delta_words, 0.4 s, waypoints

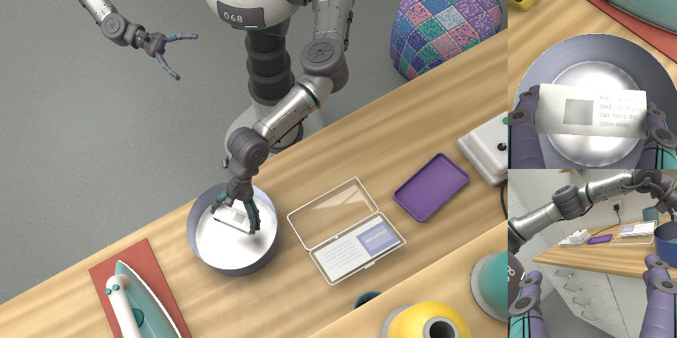R -257 864 646, 89 7 -44, -45 25 -86, 83, tips 0 -50 96, 8 49 97, -8 49 97. L -152 945 293, -26 79 -55, -90 0 43, 83, tips 0 48 96, 8 -46 98, -8 -50 96. Camera 1927, -11 91 39, 99 12 0

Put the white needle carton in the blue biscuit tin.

R right 0 L left 14 down 1 near 2 cw 1 close 13t500491503i500509502m500506502
